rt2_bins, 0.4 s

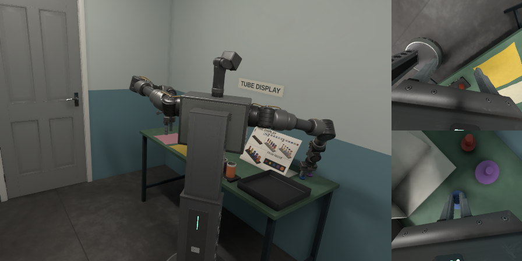R 527 -580 829, 38 14 -91, 35 -94 0, 14. L 431 400 1032, 0 0 -100, 100 1 0, 88. Base. Camera -1347 -240 1636, 93 23 -30, 26 -96 7

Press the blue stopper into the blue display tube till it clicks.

0 119 121 163 128 128 128 236 128 128 128 128 128 128 50 128 128 128
